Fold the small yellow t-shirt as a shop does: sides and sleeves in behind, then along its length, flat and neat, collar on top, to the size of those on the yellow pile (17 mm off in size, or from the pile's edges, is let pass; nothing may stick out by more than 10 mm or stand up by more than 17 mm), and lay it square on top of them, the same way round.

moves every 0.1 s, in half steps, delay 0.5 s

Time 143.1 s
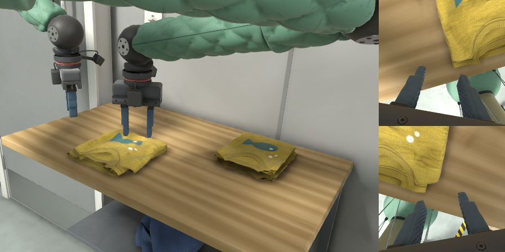C522 R472589449500600500600500503046e556500361 L422589482500600500534500406046e321476528

R494506502500464500500 L505506486500536500500e521504501
R491508505500462500500 L507508487500538500500e528504501
R491510505500462500500 L509510485500536500500
R491510505500464500500 L511510484500536500500
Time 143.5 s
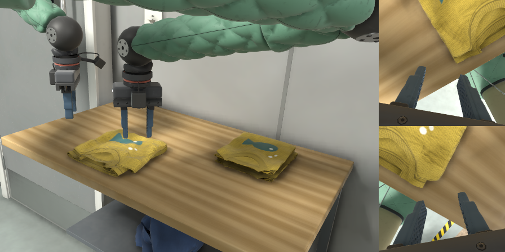C522 R472590449500600500596500529046e555500361 L422590481500600500508500400046e322474528

R491510505500468500500e491502525 L509512483500534500500
R489508506500472500500e494498522 L509510485500530500500
R488508504500474500500 L509510488500526500500
R490510503500476500500 L508508491502522499500
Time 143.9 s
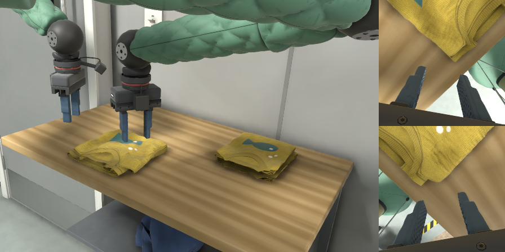C522 R471592450500600500585500553046e555499364 L424592478500600500482500402046e327474528

R490510503502478499500 L507508492502520499500
R491508505502482499500 L507508492500518500500
R490508503500484500500 L507508492500518500500
R491508505500486500500 L507508492500516500500e520506500
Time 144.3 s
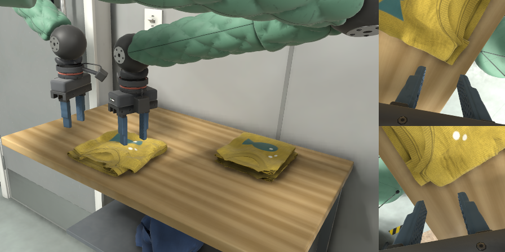C522 R469595451500600500572500570046e554499368 L426595476500600500461500408046e331475528

R490506503500488500500 L505508494500512500500e522504499
R494502502500492500500 L502504496500506500500
hold
R499498498
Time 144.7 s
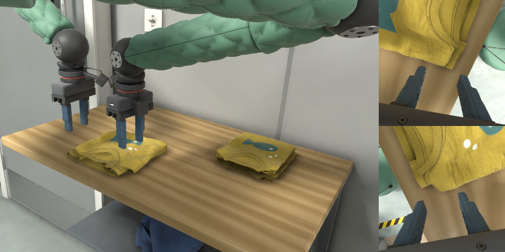C522 R467597452500600500561500579046e553500370 L428597474500600500449500414046e335476528

hold
R499502498 L499500498
R502520499498500501500 L500520500498500501500
R503540498 L498540501e501552504
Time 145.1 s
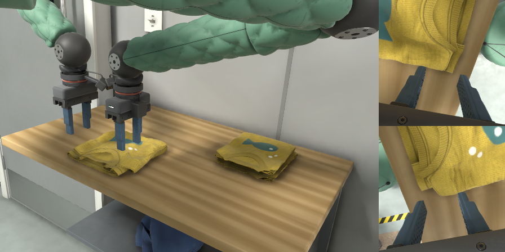C522 R466598453500600500556500583046e552500372 L428599474500600500444500417046e337476528

R504546499497500502500 L497548502497500502500e489574506
R503542500 L497542502e492566503
R503536500497500500500 L497536502498500501500
R503528498497500500500 L496528501498500501500
R500522497498500501500 L497522500
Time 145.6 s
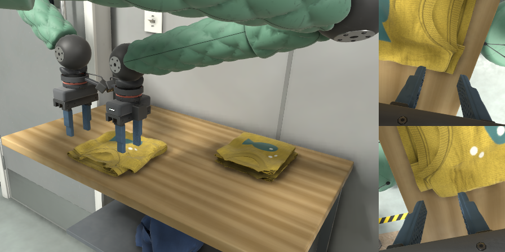C522 R467603453499600499556501583046e552503372 L429603474499600500444499417046e337480528

R502516499 L499516498
R502510499 L500510500
R499506498 L497506500
hold
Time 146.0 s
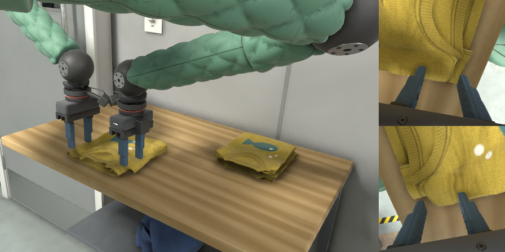C522 R468611453498600497556504583046e551507373 L428611475498600498444497417046e336489529

hold
L499498498498500501500
hold
R499498498498500501500
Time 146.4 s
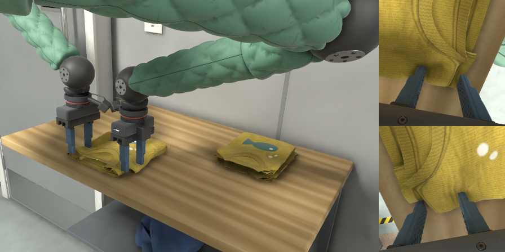C522 R468614453498600497556504583046e551509373 L428614475498600497444496417046e336492529

hold
R499498498500500500500
hold
hold
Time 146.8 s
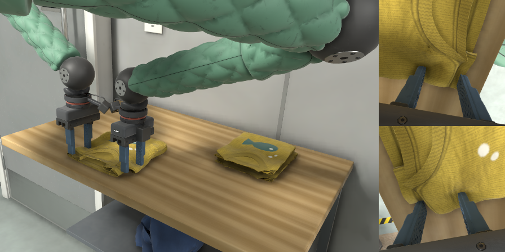C522 R468614453498600497556504583046e551509373 L428614475497600497444496417046e336492529

R500496500500500500497 L500496500500500500497
L501498502
R501498502 L501498502
R500498503500500500497
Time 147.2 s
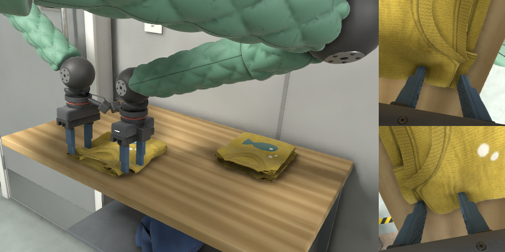C522 R468614453497600496556504583046e551509373 L428614475497600497444496417046e336492529

R500498503 L501498502502500499497
R501498502500500500497
L501498502500500500497
R501498502500500500497
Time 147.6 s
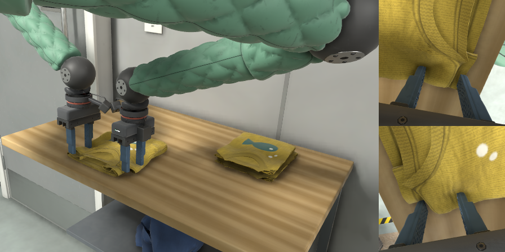C522 R469614454497600496556504583043e551509373 L428614475497600496444495417043e337492529

L501498502500500500497
R500496503500500500497 L500498503
R501496502 L500498503500500500497
R501498502502500499497 L501498502
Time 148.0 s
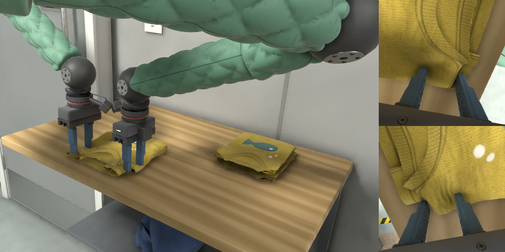C522 R469614454497600496556505583037e551509373 L429614476497600497444496417037e337492529

R501498502 L501498502500500500497
R498498501500500500497
R501498502 L501498502500500500497
R501498502500500500497 L501498502
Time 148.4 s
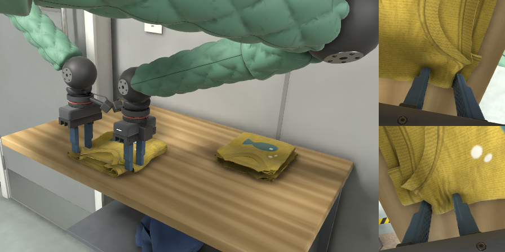C522 R469614455497600496556505583031e550509373 L429614477497600497444496417031e337492529

L501498502500500500497
R498496501500500500497e495498514
R500496503 L500498500500500500497e507504500
R501498502500500500497 L500498503e507502500
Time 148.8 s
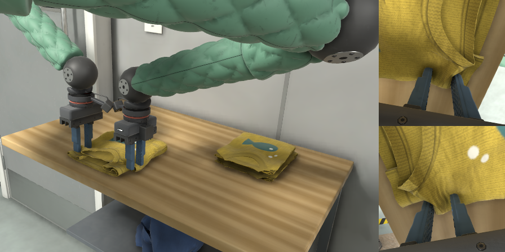C522 R470614455497600496556505583025e550509373 L430614477497600497444496417025e337492529

R503498500 L500496503502500499497e509502498
R500498500500500500497 L500498500e503504500
R500496500 L500498500500500500497e507504500
R500498500499500498497 L501500502
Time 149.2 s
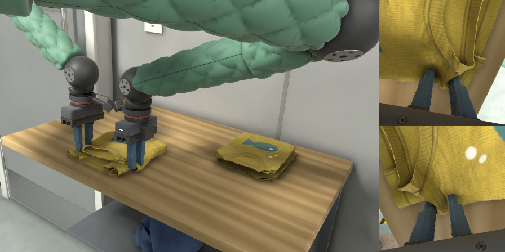C522 R470614456497600497556504583019e550508374 L430614478497600497444495417019e337492529

R501500502 L501498502500500500497
R501496504500500500497 L501496502
L498500501500500500497
R499498498502500499497 L499500498
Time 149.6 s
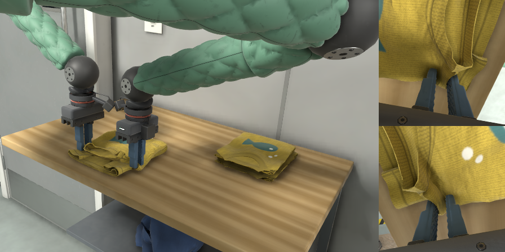C522 R470614457497600497556505583013e550508374 L430614478497600497444496417014e337491529

hold
R499498498500500500500
hold
hold
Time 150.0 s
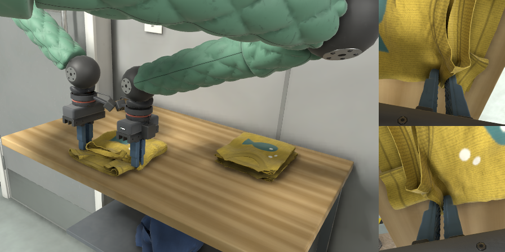C522 R471614457497600496556505583007e550508374 L431614479497600497444496417008e337491529

R500492500502500499507 L500490500
R501484502 L501482502502500499500
R504476505503500498500 L502474506503500498497
R503472508503500498507 L503470508503500498500
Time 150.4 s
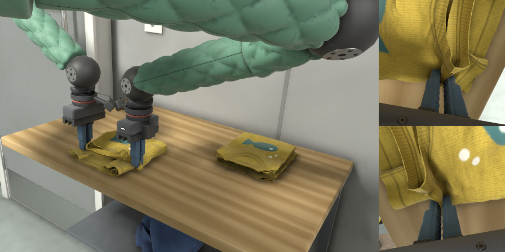C522 R471614457497600496556505583005e550508374 L431614479497600497444496417008e337491529

R503470508503500498500 L505466506503500498500
R503470508503500498500 L505468506503500498500
R505474506 L503472508
R504480505502500499500 L502478506502500499507
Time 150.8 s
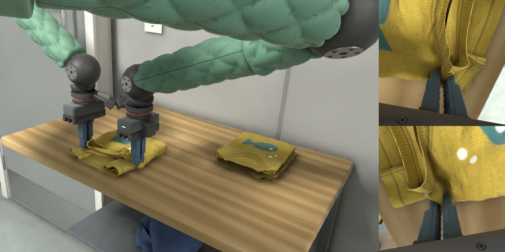C522 R471612458498600497556503583005e551507374 L431612480498600498444497417005e337490529

R501488502 L501486502502500499500
hold
L499496498500500500507
hold
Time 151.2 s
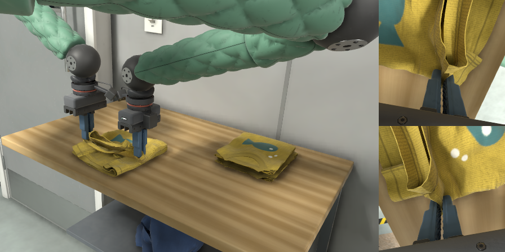C522 R472606460500600499556501583005e551504373 L433606481500600499444499417005e335486529

hold
hold
hold
hold
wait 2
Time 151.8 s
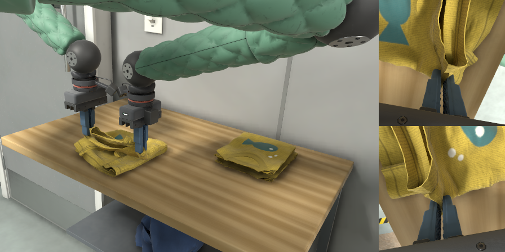C522 R473605460500600500556500583005e551503373 L433604482500600500444500417006e335485529

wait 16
L495508494e514504499
L493520490e514516499
L491530489e514526499
L489538486
L490532487
L491526489502500499500
L495514494
L496504495
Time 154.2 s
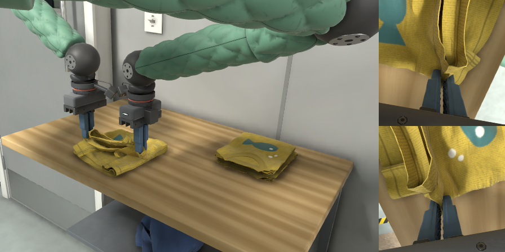C522 R473605460500600500556500583005e551503373 L432608480500600500444500417006e336487529

hold
hold
hold
L491498489500500500540
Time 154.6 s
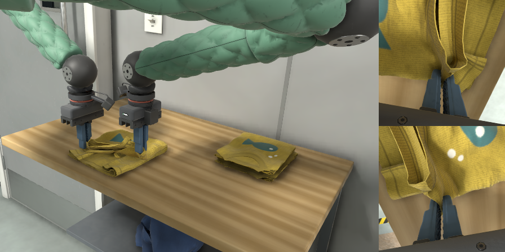C522 R473605460500600500556500583005e551503373 L431614479500600500444501417006e337491529

L485498481500500500540
L484500479500500500540
L488498484500500500540
L491496489500500500540
L495494494498500501540
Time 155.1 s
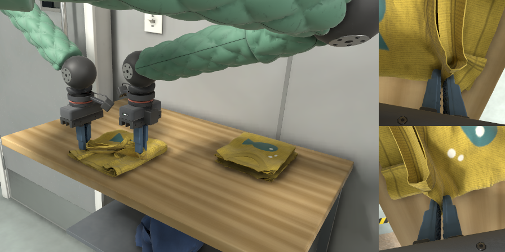C522 R473605460500600500556500583005e551503373 L430614478500600500444501417006e336491529

L498490497498500501540
L499486498500500500521
L498488497
hold
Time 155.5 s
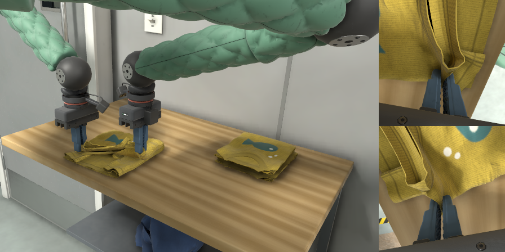C522 R473605460500600500556500583005e551503373 L428614475501600500444501417014e336492529

hold
hold
hold
hold
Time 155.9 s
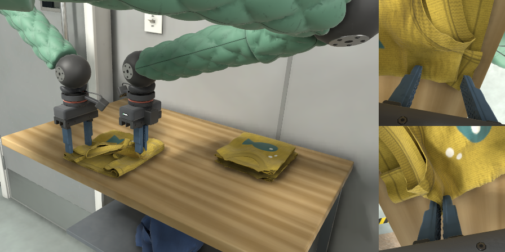C522 R473605460500600500556500583005e551503373 L428612474500600500444500417056e335491529

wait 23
L501500494495500504496e514502499
L501504492489500509500e523504497
L503506490487500510500
L503506490487500510500
L501502492
L501498494496500501500
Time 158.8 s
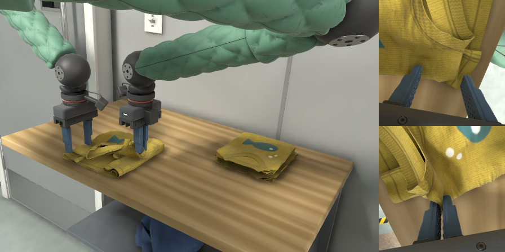C522 R473605460500600500556500583005e551503373 L428612474499600499444499417056e336491529

hold
L499498498500500500500
hold
L499498498500500500497
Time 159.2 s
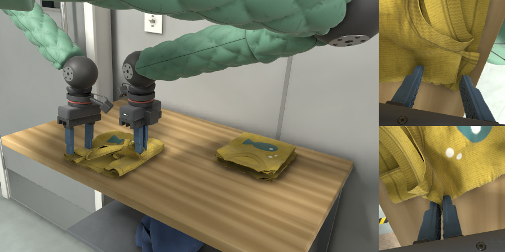C522 R473605460500600500556500583005e551503373 L428614472493599491444488418052e338492529

L498498501
L500498503
L501498502
L501498502500500500497
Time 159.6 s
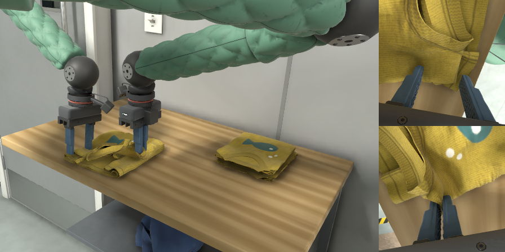C522 R473605460500600500556500583005e551503373 L428614472493599490444488418052e338492529

hold
L500496500500500500497
L501496502
L501496502500500500497
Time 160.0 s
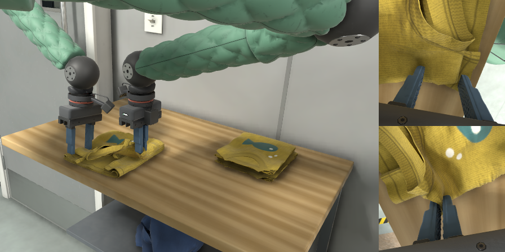C522 R473605460500600500556500583005e551503373 L429614473493599490444488418049e338492529

L501498502
L500498500500500500497
L500498500
L500498503500500500497
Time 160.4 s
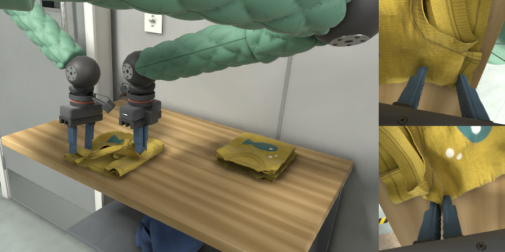C522 R473605460500600500556500583005e551503373 L429613473493599490444488418043e338492529

L500496503
L501496502500500500497
hold
L501498502500500500497
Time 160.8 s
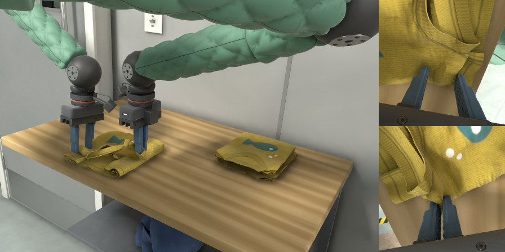C522 R473605460500600500556500583005e551503373 L430613474493599490444488418037e338492529

L500498503
L500498503502500499497
L501496502
L501496502500500500497
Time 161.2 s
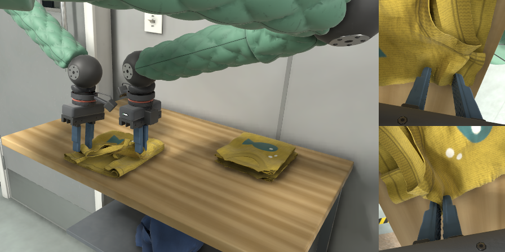C522 R473605460500600500556500583005e551503373 L430613475493599490444488418031e338492529

hold
L498498501500500500497
L501496502
L501496502500500500497
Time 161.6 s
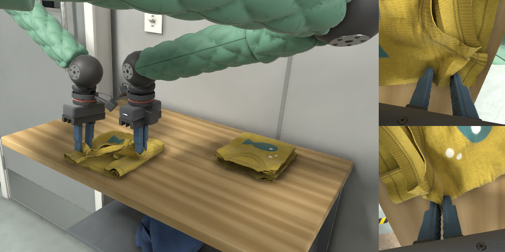C522 R473605460500600500556500583005e551503373 L430613475494599490444488418025e338492529

L501496502
L500496503500500500497
hold
L500496500500500500497
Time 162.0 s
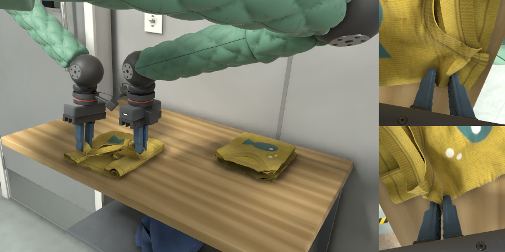C522 R473605460500600500556500583005e551503373 L431613476493599490444488418019e338492529

L500496500
L501496502500500500497
hold
hold
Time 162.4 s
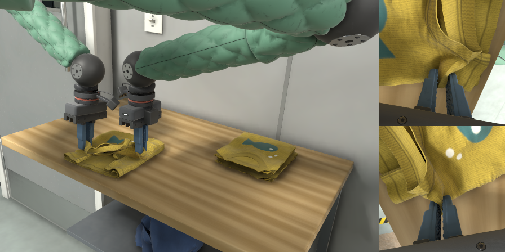C522 R473605460500600500556500583005e551503373 L431613477493599490444488418013e338491529

hold
hold
R499492498 L500484500503500498500
R500486500 L500470503506500498500e503482500
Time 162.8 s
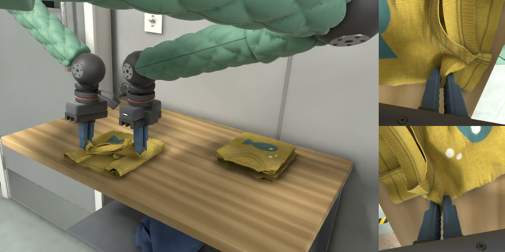C522 R473605460500600500556500583005e551503373 L432612477493599490444488418008e338491529

R500482503 L502460506508500497500e500476500
R501480504 L505460509506500495500e502476499
R502478506 L506462511505500496500e497482500
R505472509 L508458514505500496500e497478500
R505472509 L509460515
R507468512 L512454519503500498500
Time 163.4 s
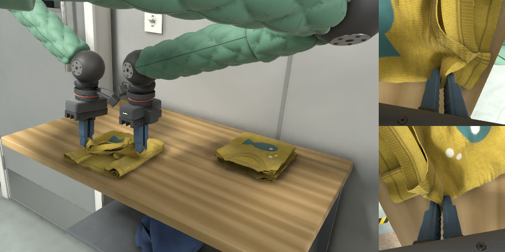C522 R473604460500600500556500583005e551502373 L432609478494600492444490418008e338487529

R509464515e497484510 L513454520505500496500
R511462517e495478514 L514454525505500496500
R513458523 L516454528503500498500
R514458525 L519454531503500498500
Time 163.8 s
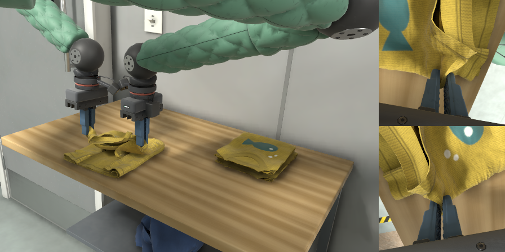C522 R474600462500600500556500583005e552500373 L434601480497600496444495417008e336482529

R514464525 L520460533
R515466526 L522464531
R516470528 L522468531
R518474529 L521468534e518492497
